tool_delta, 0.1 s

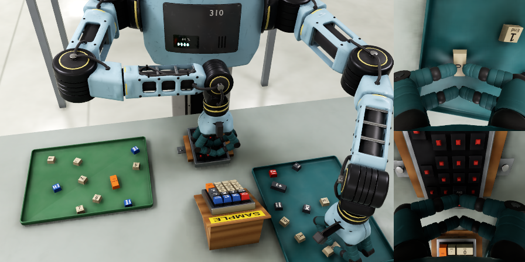R 50 755 694, 2 99 -13, 99 0 16, 0, tips 19 -7 108, 19 7 108, -19 6 110, -19 -6 110. L 308 773 441, 6 100 4, -51 -1 86, 6, tips 19 11 109, 19 -11 109, -19 -8 107, -19 7 107. Base. Camera 781, 0 70 72, 100 0 0

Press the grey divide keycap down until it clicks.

R501500507t500503498i500494496m500492494r500508494 L500512485500500501494t500496498i500506497m500503499r500498499 B500500500
